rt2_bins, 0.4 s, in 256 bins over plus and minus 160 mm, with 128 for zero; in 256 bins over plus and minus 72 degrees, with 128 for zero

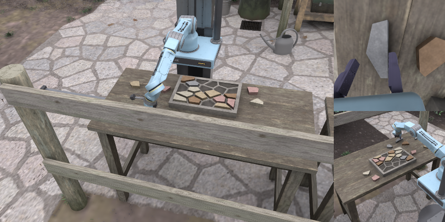R 794 -48 51, 14 -34 -93, -92 -40 1, 57. Base. Camera 1856 490 1184, -68 -26 -69, -31 95 -6

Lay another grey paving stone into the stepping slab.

0 129 128 116 129 127 128 53 128 128 128
